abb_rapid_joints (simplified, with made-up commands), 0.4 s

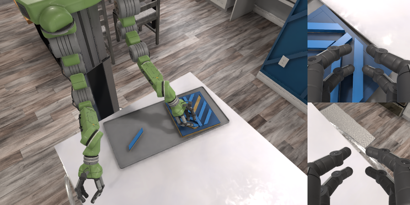R joints 30 -11 51 74 136 83 -89, 534 -547 117, 43 -61 -67, -82 -57 0, 22, tips 18 -19 147, 18 19 147, -18 18 146, -18 -18 147. L joints -25 -12 74 36 -4 -80 157, 636 54 73, 63 18 -76, 27 -96 0, 21, tips 18 19 146, 18 -19 147, -18 -14 145, -18 13 145. Torso joints 801. Base. Camera 893 -578 1108, -38 47 -80, 77 63 1
T_ROB_R: MoveAbsJ [29.6,-11.3,51.2,73.9,136.3,82.8,-89.1], v10, fine, tool0;
T_ROB_R: g_MoveTo 21.6;
T_ROB_R: Set_thumb [18.4,-18.9,146.7];
T_ROB_R: Set_index [18.4,18.6,146.7];
T_ROB_R: Set_middle [-18.4,18.4,146.4];
T_ROB_R: Set_ring [-18.4,-18.3,146.6];
T_ROB_L: MoveAbsJ [-25.2,-11.8,74.0,36.4,-4.4,-80.4,157.1], v10, fine, tool0;
T_ROB_L: g_MoveTo 21.3;
T_ROB_L: Set_thumb [18.4,18.6,146.3];
T_ROB_L: Set_index [18.4,-18.6,146.8];
T_ROB_L: Set_middle [-18.4,-13.9,145.3];
T_ROB_L: Set_ring [-18.4,13.5,144.8];
Set_torso [800.8];
Set_base [0.0,0.0,0.0];

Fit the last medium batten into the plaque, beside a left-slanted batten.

T_ROB_R: g_MoveTo 22.1;
T_ROB_R: Set_thumb [18.4,-19.1,147.0];
T_ROB_R: Set_index [18.4,18.9,146.8];
T_ROB_R: Set_middle [-18.4,19.1,146.3];
T_ROB_R: Set_ring [-18.4,-18.8,146.4];
T_ROB_L: MoveAbsJ [-25.1,-11.5,72.6,36.1,-5.3,-78.8,157.2], v30, fine, tool0;
T_ROB_L: g_MoveTo 21.1;
T_ROB_L: Set_thumb [18.4,18.7,146.3];
T_ROB_L: Set_index [18.4,-18.5,146.9];
T_ROB_L: Set_middle [-18.4,2.7,137.7];
T_ROB_L: Set_ring [-18.4,-3.2,137.3];
